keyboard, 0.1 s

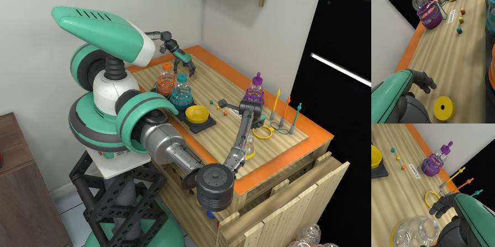R 253 818 882, 1 100 1, 42 -1 91, 59, tips 15 10 124, 23 83 125, 6 84 125, -10 40 66, -21 39 60. L 4 924 1461, 0 100 0, -96 0 27, 68, tips 15 -5 125, 24 -88 126, 6 -88 126, -10 -40 66, -21 -39 60. Base. Camera 1848, 1 66 75, 100 -2 0

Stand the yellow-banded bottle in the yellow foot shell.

R> x8 thumb 0 1 0 index 0 -2 0 middle 0 -2 0
